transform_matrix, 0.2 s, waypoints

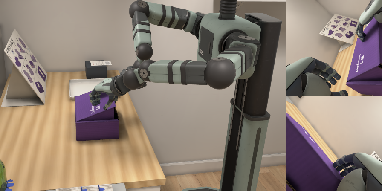R 535 -40 906, 35 0 -94, 94 0 35, 70, tips 12 -1 104, 18 81 105, 4 82 105, -10 77 102. L 568 151 971, 21 -23 -95, -66 68 -31, 22, tips 12 -22 104, 18 -57 105, 3 -56 105, -11 -57 102. Base. Camera 691 1383 1530, -20 -90 -39, -98 20 3
right matrix: -0.004 0.935 0.354 0.535 1.000 0.003 0.002 -0.040 0.001 0.354 -0.935 0.906; gripper: 0.070; thumb: 0.012 -0.001 0.104; index: 0.018 0.081 0.105; middle: 0.004 0.082 0.105; ring: -0.010 0.077 0.102
left matrix: -0.717 -0.664 0.213 0.568 -0.697 0.680 -0.227 0.151 0.006 -0.311 -0.950 0.971; gripper: 0.022; thumb: 0.012 -0.022 0.104; index: 0.018 -0.057 0.105; middle: 0.003 -0.056 0.105; ring: -0.011 -0.057 0.102
base: 0.000 0.000 0.000

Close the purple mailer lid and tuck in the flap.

right matrix: 0.014 0.944 0.329 0.531 1.000 -0.013 -0.004 -0.042 0.001 0.330 -0.944 0.904; gripper: 0.069; thumb: 0.012 -0.001 0.105; index: 0.018 0.081 0.106; middle: 0.004 0.083 0.105; ring: -0.010 0.076 0.102
left matrix: -0.717 -0.664 0.213 0.568 -0.697 0.680 -0.227 0.151 0.006 -0.311 -0.950 0.970; gripper: 0.014; thumb: 0.012 -0.026 0.104; index: 0.018 -0.052 0.105; middle: 0.003 -0.052 0.105; ring: -0.011 -0.053 0.103
